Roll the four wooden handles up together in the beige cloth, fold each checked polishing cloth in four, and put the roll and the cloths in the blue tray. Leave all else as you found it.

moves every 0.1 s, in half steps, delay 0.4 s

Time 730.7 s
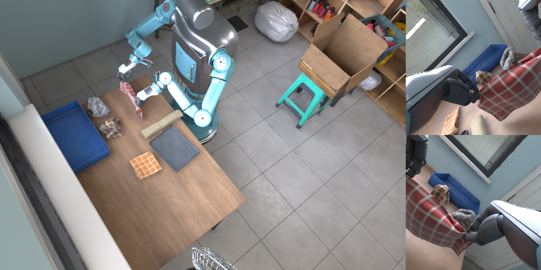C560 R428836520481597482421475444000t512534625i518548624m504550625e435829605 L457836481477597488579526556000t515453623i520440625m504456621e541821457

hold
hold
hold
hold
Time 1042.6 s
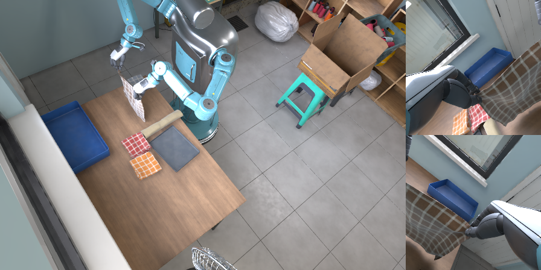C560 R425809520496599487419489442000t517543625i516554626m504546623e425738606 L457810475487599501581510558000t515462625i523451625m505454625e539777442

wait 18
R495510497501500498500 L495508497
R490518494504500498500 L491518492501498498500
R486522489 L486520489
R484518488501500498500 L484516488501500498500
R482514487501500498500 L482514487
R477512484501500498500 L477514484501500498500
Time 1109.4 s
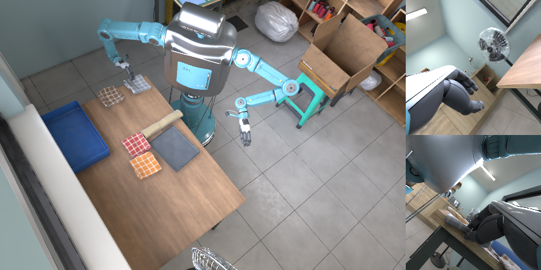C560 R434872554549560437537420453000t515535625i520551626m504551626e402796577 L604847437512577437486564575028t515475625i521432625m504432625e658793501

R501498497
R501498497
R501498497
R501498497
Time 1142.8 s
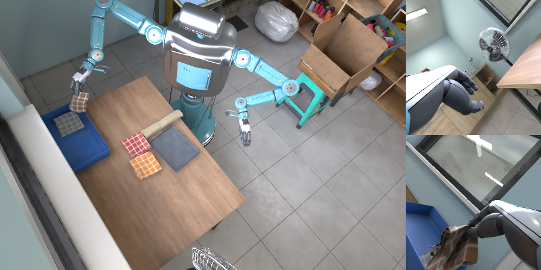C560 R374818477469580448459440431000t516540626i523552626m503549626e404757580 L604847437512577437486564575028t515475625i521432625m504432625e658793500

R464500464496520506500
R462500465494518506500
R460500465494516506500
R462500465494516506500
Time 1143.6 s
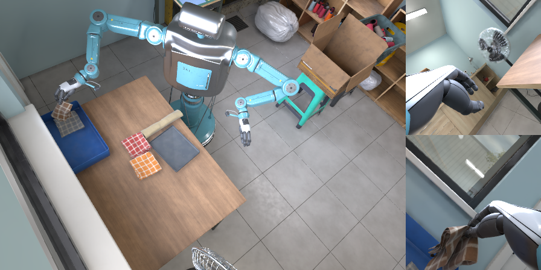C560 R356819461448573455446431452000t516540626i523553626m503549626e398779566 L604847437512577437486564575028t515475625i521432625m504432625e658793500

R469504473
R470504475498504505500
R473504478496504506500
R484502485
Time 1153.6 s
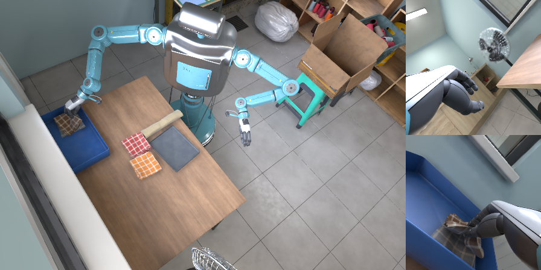C560 R364856467476596482424471443000t516541626i523553626m503549626e399793559 L604847437512577437486564575028t515475625i521432625m504432625e658793501

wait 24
R500504500503500497500
R502508499504500494500
R502512499506500492500
R502516499507500491500
R500518500507500491500
R499520498507500491500
R497520499506500492500
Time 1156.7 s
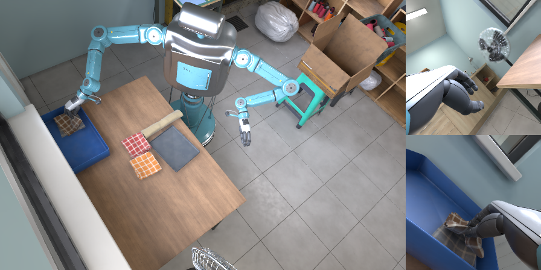C560 R364858467481597486422476442000t516541626i523553626m503549626e399794558 L604847437512577437486564575028t515475625i521432625m504432625e658793500

R499518498506500492500
R497516499504500494500
R497514499504500494500
hold
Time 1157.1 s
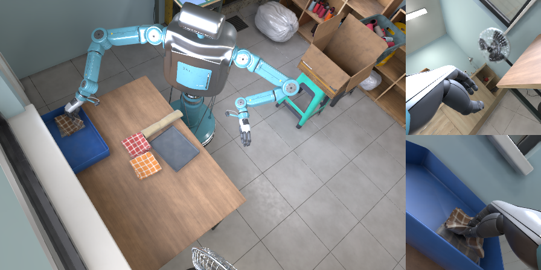C560 R364862467487599490421483441000t516541626i523553626m503549626e399796556 L604847437512577437486564575028t515475625i521432625m504432625e658793501

hold
hold
hold
R497500499t502528489i496482492m502493496
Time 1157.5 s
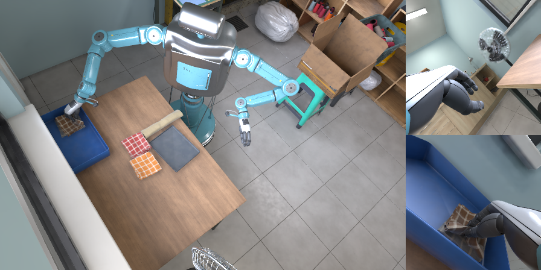C560 R364864467491599493421488440000t516541626i523553626m503549626e400798554 L604847437512577437486564575028t515475625i521432625m504432625e658793501

R497500499502500499500t501517494i497490496m501500498
R499500498503500497500t500498498i498505499m501511500
R497500499502500495500t500488498i499514500m501515500
R497498499503500497500t500484499i499514499m501515500
R500498500503500497500t500485499i500511499m501510500
R500500500t500493500i500503499m500504500
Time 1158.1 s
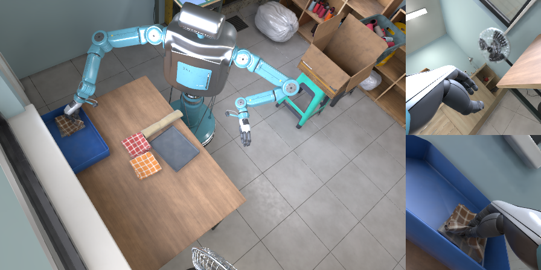C560 R364864467491599494421489440000t515541626i522554627m503551625e400798553 L604847437512577437486564575028t515475625i521432625m504432625e658793501

Rt500498500
Rt500501500
Rt500501500
hold
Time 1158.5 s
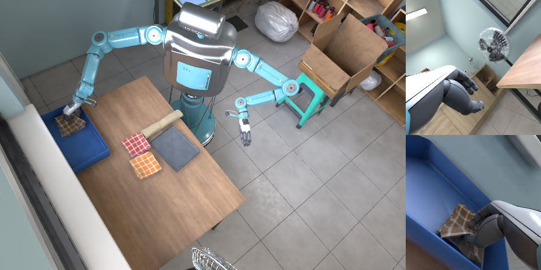C560 R363864467494600496420493440026t515526624i521568625m504567625e400798553 L604847437512577437486564575028t515475625i521432625m504432625e658793500

hold
R503494501503500497500
R503488503504500494500
R503482503504500494500
R503482503502500495500
R506476504501500497500
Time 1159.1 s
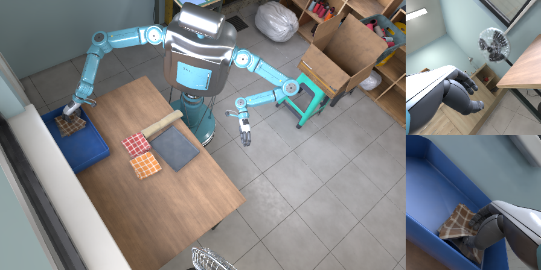C560 R363864467494600496420493440026t515526624i521568625m504567625e400798553 L604847437512577437486564575028t515475625i521432625m504432625e658793501

R506472504
R506470504
R506468504499498503500
R508466506497496503500
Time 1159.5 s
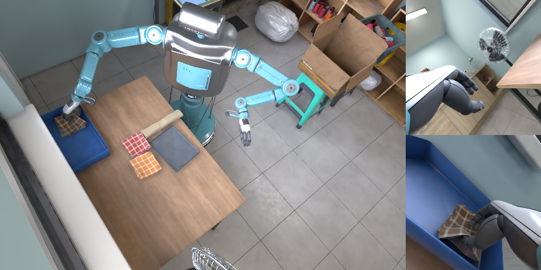C560 R364860467498600498420498440026t515526624i521568625m504567625e399796553 L604847437512577437486564575028t515475625i521432625m504432625e658793500

R510468505497494503500
R510472505497494503500
R510474505498494505500
R511476502497494503500
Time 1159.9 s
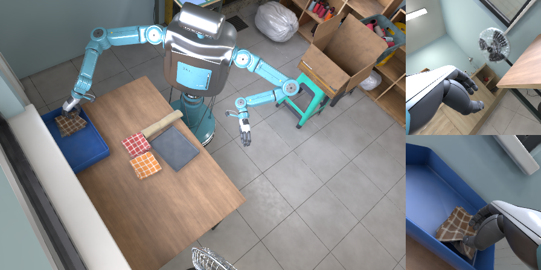C560 R366854468497600498421496439026t515526624i521568625m504567625e398792556 L604847437512577437486564575028t515475625i521432625m504432625e658793500

R509478501497494503500
R507480502497496503500
R507484502497496503500
R505490502
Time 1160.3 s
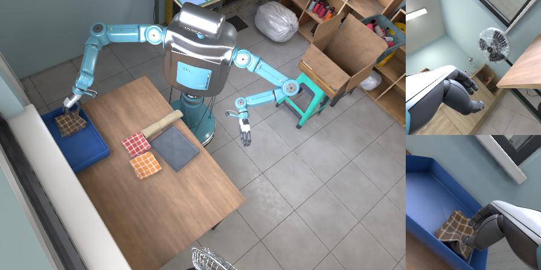C560 R368847469494600495424492436026t515526624i521568625m504567625e398787560 L604847437512577437486564575028t515475625i521432625m504432625e658793500

hold
R500500500
hold
R499502498t500502500i500498500m500497500
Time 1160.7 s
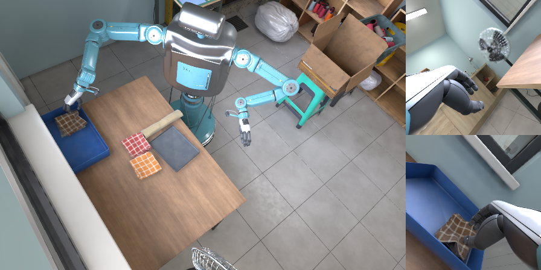C560 R370843469492599493426489434026t515526624i521568625m504567625e397785562 L604847437512577437486564575028t515475625i521432625m504432625e658793501

R497506497501502497500t500504500i500496500m500495500
R493512498503504497500t500504500i500496500m500495500
R491516499503504497500t500504500i500496500m500496500
R490518497503504497500t500499500i500501500m500499500
R490520497504504494500t500505499i500497499m500498499
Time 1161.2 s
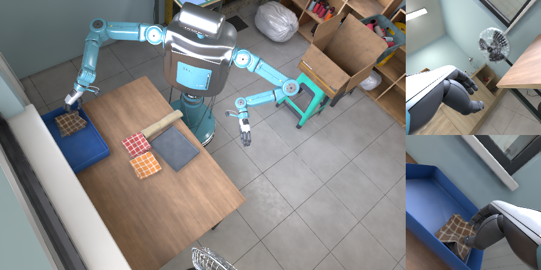C560 R369844469492599493426489434024t515527624i521566625m504566625e397785561 L604847437512577437486564575028t515475625i521432625m504432625e658793501

R489522498504506494500t500501500i500498500m500499500
R490526495504506494500t500504499m500498499
R490528495504506494500t501510497i500494498m500496499
R490528495504504494500t500500501i500499500m500501500e503514480
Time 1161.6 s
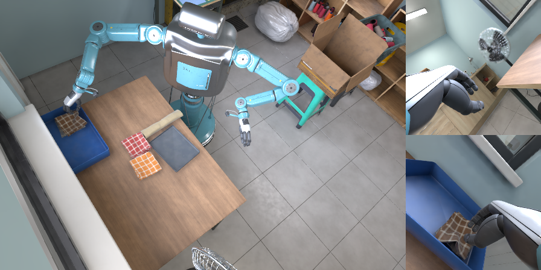C560 R368847469495600496424493436017t515530624i521563625m504562625e398788558 L604847437512577437486564575028t515475625i521432625m504432625e658793501

R492528494505500496500t500501500i500499500m500500501e503512480
R492530496505500496500t499495502i500503502m500502501
R497532497505500496500
R497528499i500501500m500501500
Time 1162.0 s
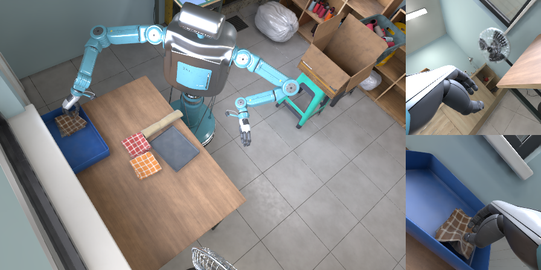C560 R366853468500600499421499439006t516538622i521558624m504558624e398793554 L604847437512577437486564575028t515475625i521432625m504432625e658793501

R500524500
R501522502
R501522502
R503520501
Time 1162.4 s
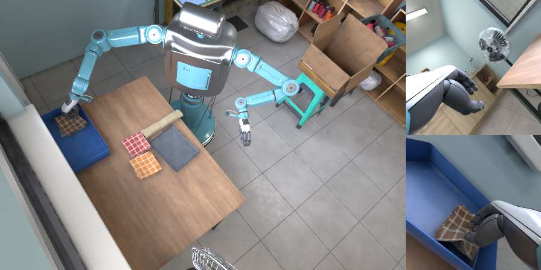C560 R364859467503600503421504439012t515534624i521561626m504560625e399796551 L604847437512577437486564575028t515475625i521432625m504432625e658793501

R503516501
hold
hold
hold
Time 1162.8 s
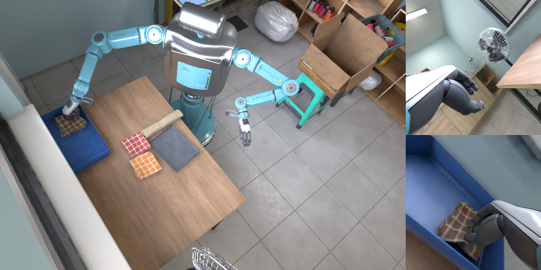C560 R364864468503600503421504439013t515533625i521561625m504561625e400798551 L604847437512577437486564575028t515475625i521432625m504432625e658793501

hold
R500502500
R500504500499500498500
R501506502501500497500
R503508503501500497500
R503508503501500497500
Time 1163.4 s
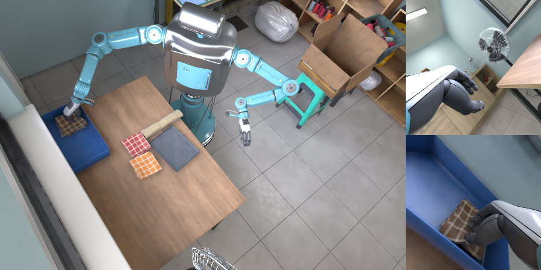C560 R365865468503600503421504439013t515533625i521561625m504561625e400798551 L604847437512577437486564575028t515475625i521432625m504432625e658793501

R503510503501500497500
R503508501501498497500
R503506501
hold
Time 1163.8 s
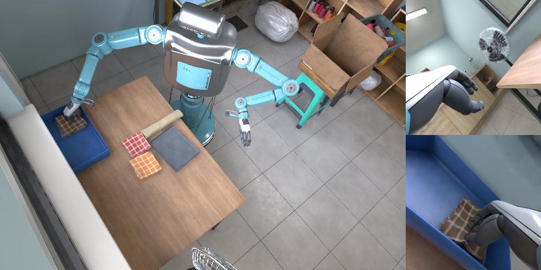C560 R365867468504600503421505439013t515533625i521561625m504561625e400798551 L604847437512577437486564575028t515475625i521432625m504432625e658793501

hold
hold
R497486499
R497468497500502500500
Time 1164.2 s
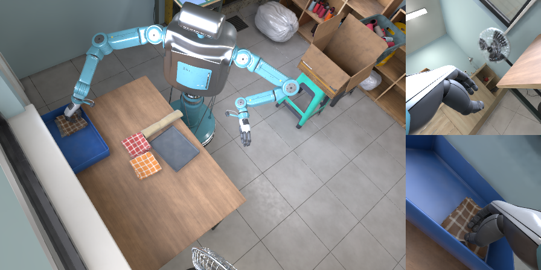C560 R366868469506600504422507438013t515533625i521561625m504561625e400799551 L604847437512577437486564575028t515475625i521432625m504432625e658793501

R499452496501502502500
R501446497499500503500
R504444499498496505500
R509444501496492506500
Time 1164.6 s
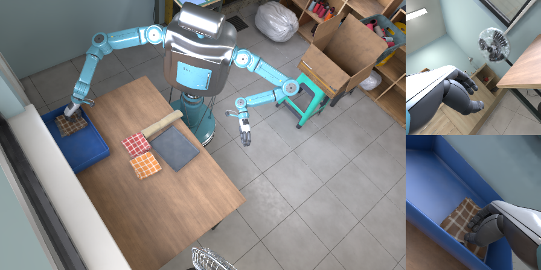C560 R365865469506600504421507439013t515533625i521561625m504561625e400798551 L604847437512577437486564575028t515475625i521432625m504432625e658793501

R511452502495490504500
R512462504497492503500
R508480504499496503500
hold
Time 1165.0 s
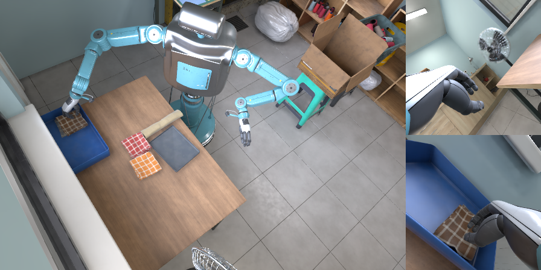C560 R366853468502600502423503437013t515533625i521561625m504561625e399792554 L604847437512577437486564575028t515475625i521432625m504432625e658793501

R500500500
hold
R504498499500498500500t500497500i500503500m500503500
R515492501498492501500t500492500i500508500m500508500
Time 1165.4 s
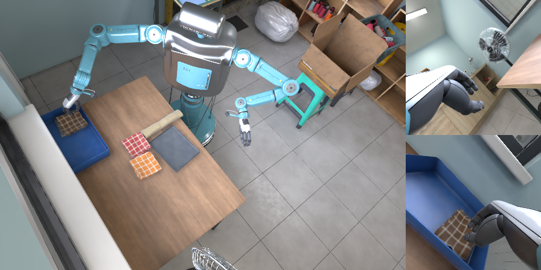C560 R368848469500600500425500434013t515533625i521561625m504561625e398789557 L604847437512577437486564575028t515475625i521432625m504432625e658793501

R529486503496486501500t500487500i500513500m500513500
R537484504496484501500t500483500i500516500m500516500
R539484503497482503500t500482500i500518500m500517500
R542486504497482503500t500482500i500518500m500518500
R544490503496480501500t500487500i500513500m500513500
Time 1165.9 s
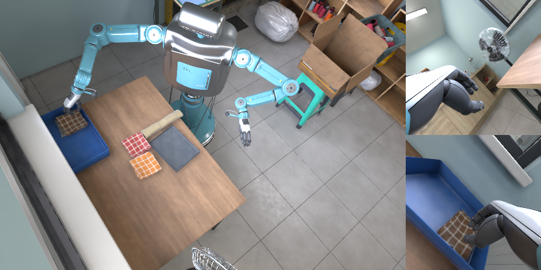C560 R371847469499600499429499430027t515526625i521568625m504568625e398787559 L604847437512577437486564575028t515475625i521432625m504432625e658793501

R546494503496478501500
R550496503498478501500
R554496504498476501500
R558498503498474501500
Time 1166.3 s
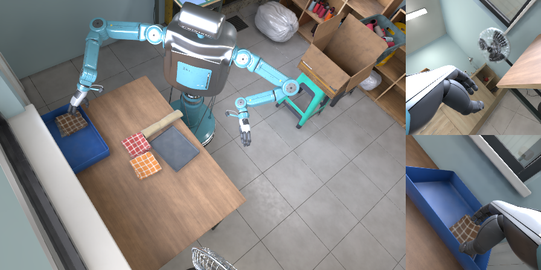C560 R380844469497600496439495421070t515505625i521590625m504590625e397783563 L604847437512577437486564575028t515475625i521432625m504432625e658793501

R563498503498472501500
R565498502498472501500
R569498503497470499500
R573500503497468499500
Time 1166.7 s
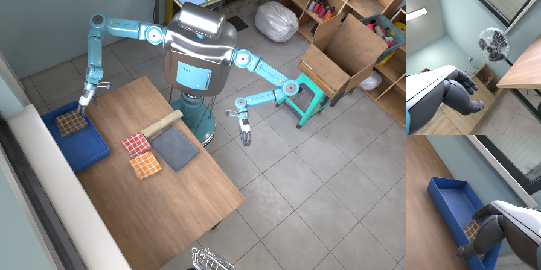C560 R391843470497600494455493411075t515502625i521592625m504592625e397779566 L604847437512577437486564575028t515475625i521432625m504432625e658793501

R578502504498468501500
R584502502500466500500
R588504503499466498500
R588504503499466498500
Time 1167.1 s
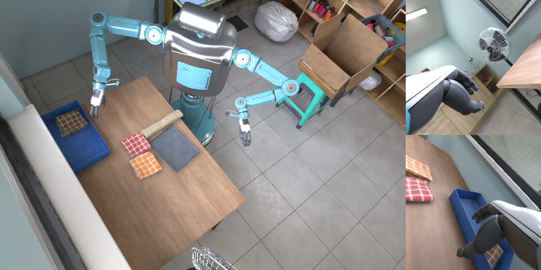C560 R408842471498600491479491403075t515502625i521592625m504592625e398777567 L604847437512577437486564575028t515475625i521432625m504432625e658793501

R590506502499466498500
R590508502498466501500
R590508502498468501500
R586508503499468498500
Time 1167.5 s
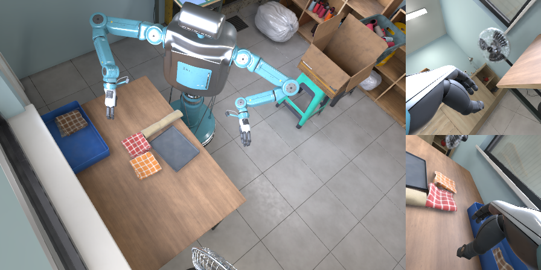C560 R425843471500600491500491400075t515502625i521592625m504592625e397780565 L604847437512577437486564575028t515475625i521432625m504432625e658793501

R582508505499470498500e504532469
R578510504500474500500e505536466
R574512505500476500500
R570514505502476499500
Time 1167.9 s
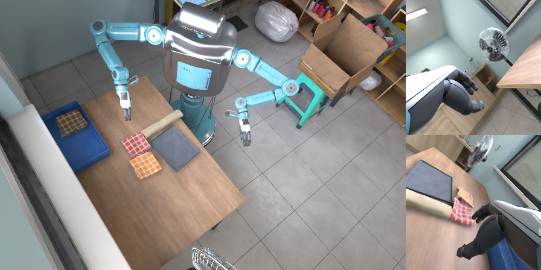C560 R446845472503599490527490404075t515502625i521592625m504592625e398789560 L604847437512577437486564575028t515475625i521432625m504432625e658793501

R565512504500478500500
R563512505499480498500
R559514504499482498500
R554514504500482500500
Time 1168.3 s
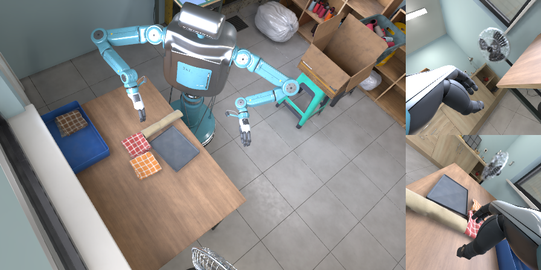C560 R460847473504599491542490410075t515502625i521592625m504592625e400797553 L604847437512577437486564575028t515475625i521432625m504432625e658793500

R551512505500484500500
R548512504500484500500
R546514505500484500500
R542512504500486500500
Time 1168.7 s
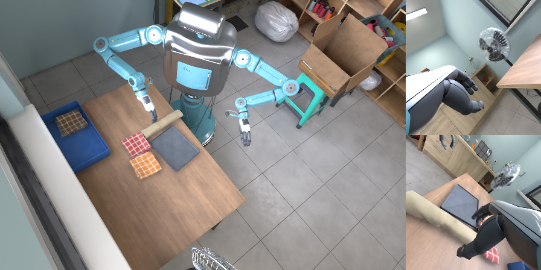C560 R473850473506599491555490417075t515502625i521592625m504592625e403805546 L604847437512577437486564575028t515475625i521432625m504432625e658793501

R527508503
hold
hold
hold
